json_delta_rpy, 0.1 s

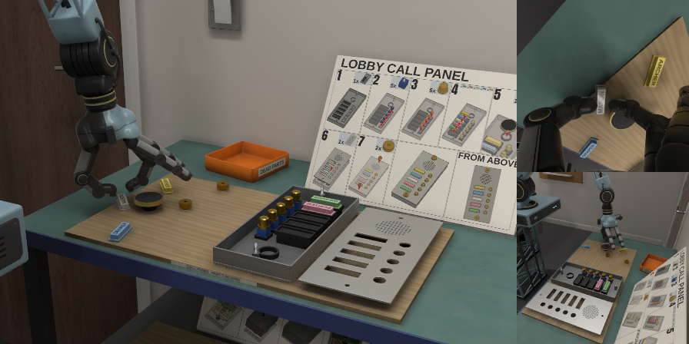R 601 57 34, 11 -11 -99, 70 -70 15, 16, tips 0 -21 158, 30 124 157, 0 18 160, -30 125 157. Camera -432 -747 557, 84 41 -35, 44 -90 1

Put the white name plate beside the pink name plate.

{"arm": {"position": {"x": 0.4, "y": 0.3, "z": -3.7}}}
